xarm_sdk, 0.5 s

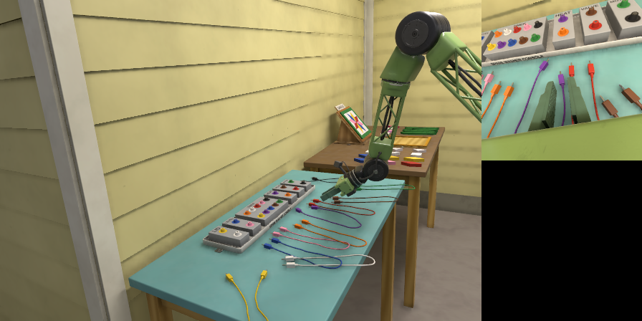R 843 -113 869, 81 12 -57, 14 -99 0, 22. Base. Camera 367 1144 1400, 54 -80 -26, -84 -54 -8
arm.set_servo_cartesian([842.5, -113.0, 868.7, -179.8, -55.0, 8.2])
arm.set_gripper_position(177)
base.move(0.0, 0.0, 0.0)

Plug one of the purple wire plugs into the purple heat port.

arm.set_servo_cartesian([875.8, -102.6, 839.5, -179.8, -55.1, 7.7])
base.move(0.0, 0.2, 0.0)
